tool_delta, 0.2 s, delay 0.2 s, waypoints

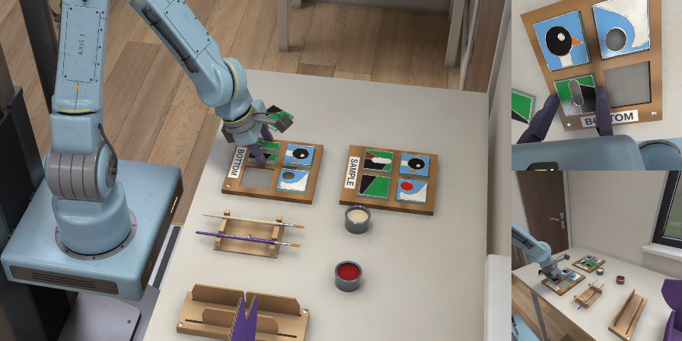R -27 1165 1241, 37 93 -8, -21 0 -98, 57. Camera 1193, -2 70 72, 100 3 0

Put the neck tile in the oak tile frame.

R500500499500499499504
